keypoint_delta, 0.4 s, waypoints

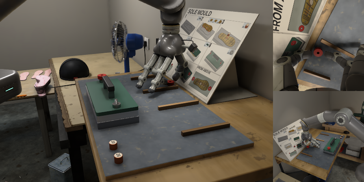R 113 306 866, 0 100 0, -75 0 -67, 36, tips 0 -31 157, 30 125 157, 0 28 160, -30 124 157. Base. Camera 332, -1 36 93, 100 3 0

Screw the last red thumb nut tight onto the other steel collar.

R500501501494500492507500505t500505501i500500500m500495500r500499500 B500500500
